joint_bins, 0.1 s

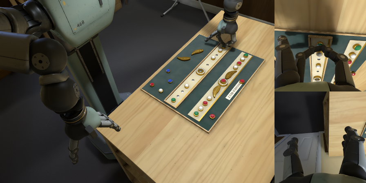R joints -40 136 40 106 -71 30 51, 509 -329 262, 0 0 -100, 0 100 0, 126, tips 0 -75 145, 23 74 147, 0 74 147, -23 74 147. L joints 97 68 -117 88 -69 3 -70, 490 495 40, 1 0 -100, 100 1 1, 0, tips 0 9 142, 23 -92 138, 0 -2 140, -23 -92 138. Torso joints 725. Base. Camera 849 -377 822, -51 36 -78, 71 69 -15

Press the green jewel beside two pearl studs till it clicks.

129 127 128 129 127 128 128 255 128 128 128 128 128 128 128 128 128 128 128 128 135 130 125 132 125 129 129 12 128 137 131 128 125 125 128 115 132 128 124 126 127 128 128 128
